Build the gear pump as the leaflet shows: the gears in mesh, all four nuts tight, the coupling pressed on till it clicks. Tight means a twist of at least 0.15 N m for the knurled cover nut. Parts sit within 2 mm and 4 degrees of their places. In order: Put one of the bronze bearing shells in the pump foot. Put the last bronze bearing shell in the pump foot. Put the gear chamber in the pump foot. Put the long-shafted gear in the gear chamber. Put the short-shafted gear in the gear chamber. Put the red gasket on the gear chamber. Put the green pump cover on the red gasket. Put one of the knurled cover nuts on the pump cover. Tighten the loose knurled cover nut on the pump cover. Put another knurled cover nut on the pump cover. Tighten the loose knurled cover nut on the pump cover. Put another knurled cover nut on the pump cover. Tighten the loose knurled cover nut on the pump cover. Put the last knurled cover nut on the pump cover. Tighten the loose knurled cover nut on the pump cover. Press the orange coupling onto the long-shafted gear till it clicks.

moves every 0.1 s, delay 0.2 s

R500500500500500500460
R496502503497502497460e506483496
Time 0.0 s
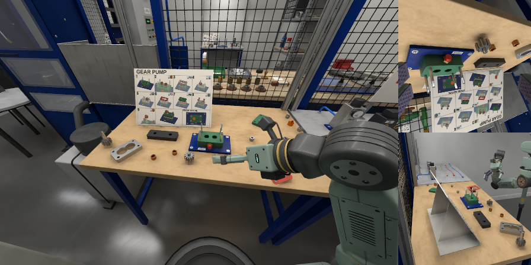C538 R521575315454569556412473461120e585611253

R489505508492506492460e514456494
R481508513486511487460e516429508
R474511518483516483460e510411530
R467513523482519483460e498402547
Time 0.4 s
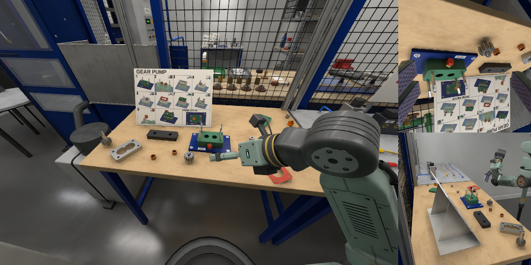C538 R518576317462576553408477468103e587603252

R462514526484521485460e483404556
R460514528489521492460e473424554
R459515529494521500500
R457515529496520506500
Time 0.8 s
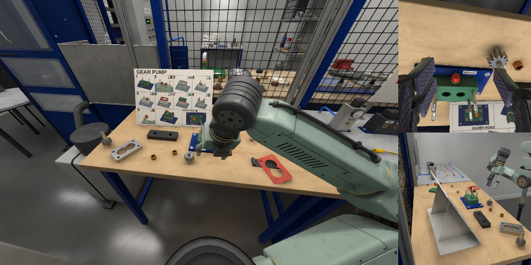C538 R505581326494592538400494498066e587566269

R457515529496519509500e472488547
R457515529492519508500e467492550
R457516528485520506500e460491552
R460515526481519503500e455491549
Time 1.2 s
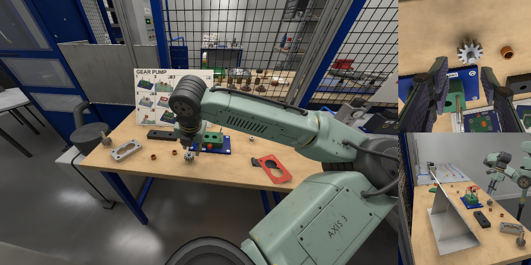C538 R488588338497595532404488527040e574550289

R464515523479517501500e455496544
R473516517483513500500
R485519509491507500500
R495516503497502500500
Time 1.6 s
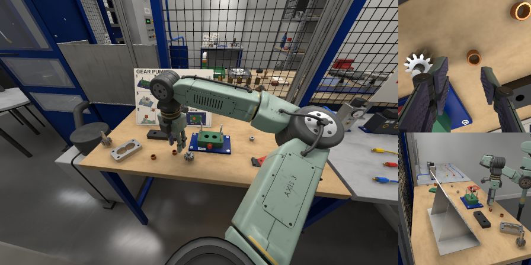C538 R472594349500600505415497553040e557547309

R499508501
hold
hold
hold
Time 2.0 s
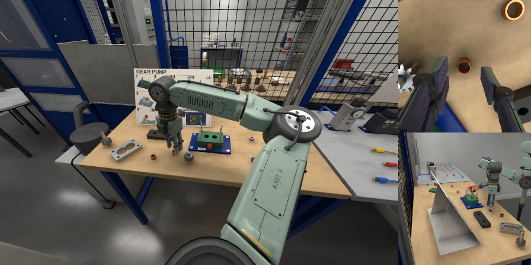C538 R470599350501600500417501556040e551549314

R499508499
R499514498500501501490
R500512498
R501505499500500500500
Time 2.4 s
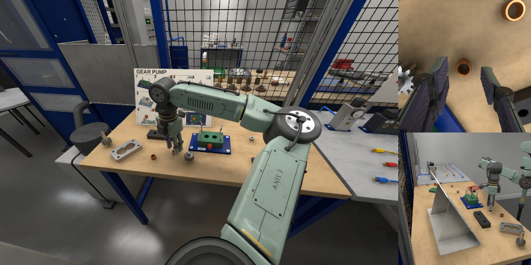C538 R469601350500600500417500556040e552550314

hold
R499500500500500500470
Re500496499
hold
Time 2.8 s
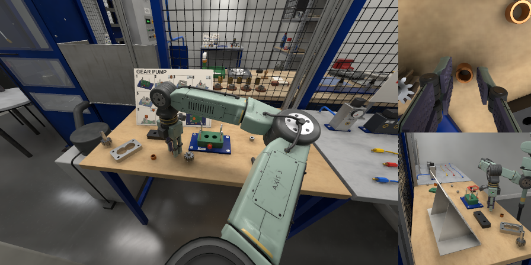C538 R469603349500600500418500557029e552552314

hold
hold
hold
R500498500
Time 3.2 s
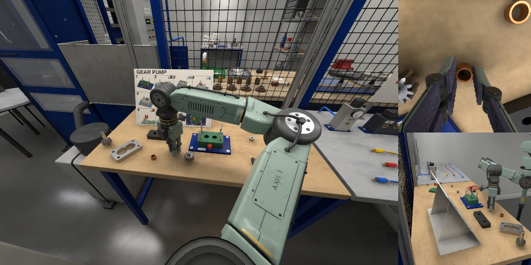C538 R469604349500600500418500557020e552551314

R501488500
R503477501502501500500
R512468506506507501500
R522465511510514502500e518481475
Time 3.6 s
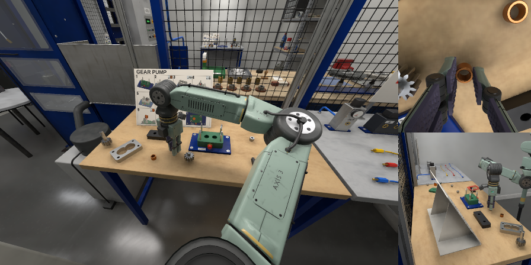C538 R470601349500600500418500557020e552551314

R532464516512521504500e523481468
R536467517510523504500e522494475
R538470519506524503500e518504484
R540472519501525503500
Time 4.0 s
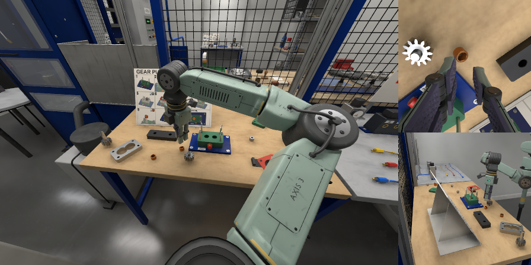C538 R479586354497599514432488572019e558544306

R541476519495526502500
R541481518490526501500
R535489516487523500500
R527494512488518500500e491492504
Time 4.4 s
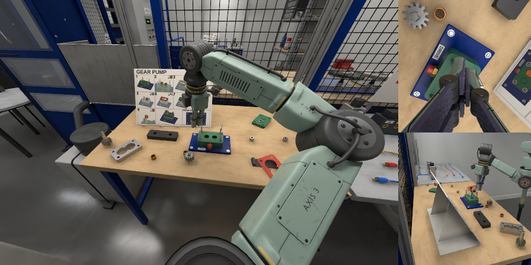C538 R496575362498599514462487592000e563544300

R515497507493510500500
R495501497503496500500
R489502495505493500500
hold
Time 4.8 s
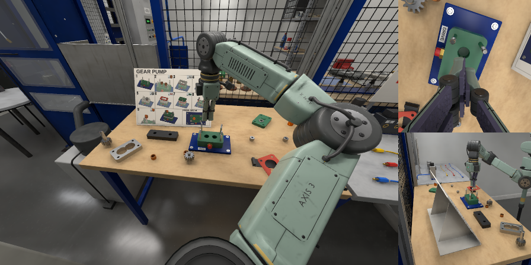C538 R505572366499600501482499598000e561541301

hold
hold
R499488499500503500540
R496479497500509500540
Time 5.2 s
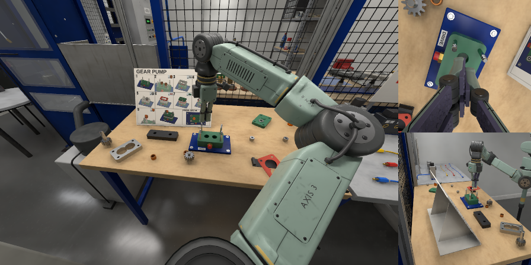C538 R502573365499600505477495597000e562541300

R491487493501522501540
R485504489502535502539
R483515487501542503500e503498495
R482518485500544503500e503500498
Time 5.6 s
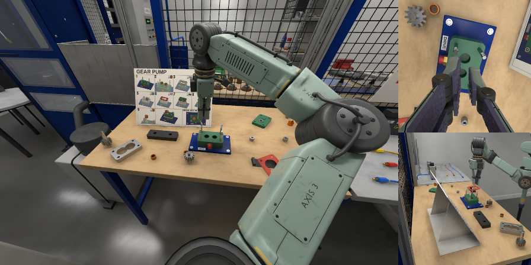C538 R500568363499600506498494600014e560538299

R483520485499544503500e503508504
R483521486499544503500e501507504
R482524486498544503500e500512508
R482527486497544503500e499509508
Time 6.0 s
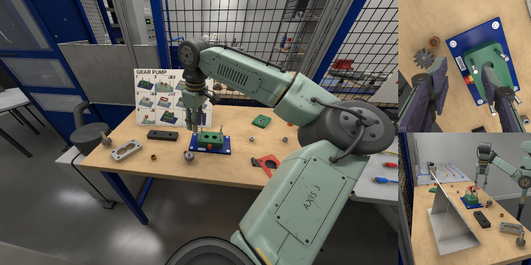C538 R493576357500600507557495582042e561538299

R483530486496542502500e498509509
R485532487495540501500e498513511
R488530490496531501500e499514510
R493525494498519501500e500509505
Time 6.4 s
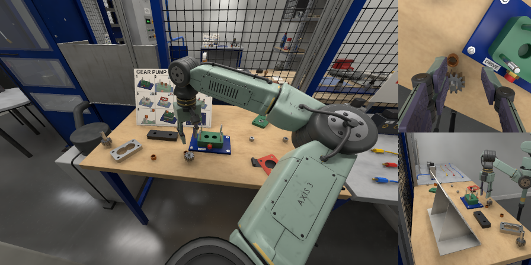C538 R485588351500600503594499534042e561542301

R497515497499508500500
R499506499
hold
hold
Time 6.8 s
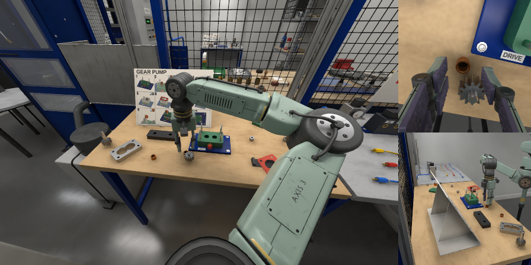C538 R483596349500600500599500511042e561546304

R500506499500500500503
R500513498500501500503
R500518498500501500503
R500516499500500501485
R500510499
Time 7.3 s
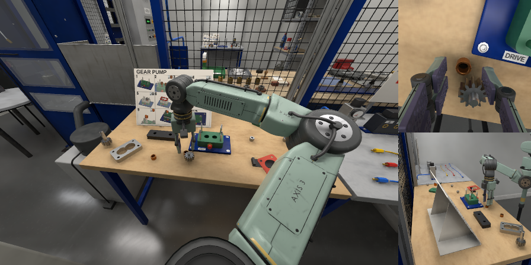C538 R483599349500600500599500510045e561547305

hold
hold
R500500500500500500470
hold
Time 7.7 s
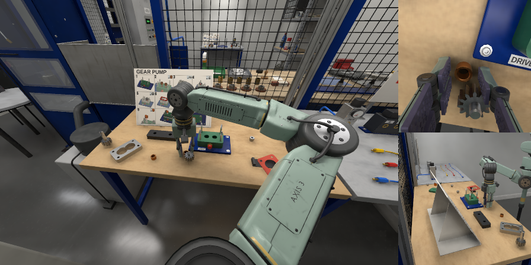C538 R483603348499600500599501510030e562549305

hold
hold
hold
hold
